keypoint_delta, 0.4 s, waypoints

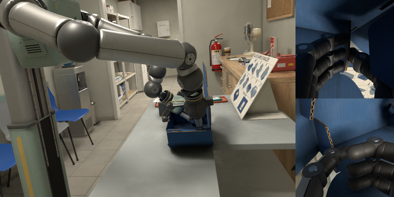R 156 311 863, 18 83 53, 8 -55 83, 0, tips 0 0 145, 23 11 108, 0 11 108, -23 11 108. L 179 346 1062, 76 64 12, -16 0 99, 0, tips 0 10 144, 23 -4 145, 0 -4 145, -23 -5 145. Base. Camera 393, -2 22 97, 99 10 0

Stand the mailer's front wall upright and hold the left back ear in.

R499511499497503495498497505t500487505i500500501m500500500r500499501 L505510485489504521494504523t500473484i500512494m500512494r500514493 B500500500
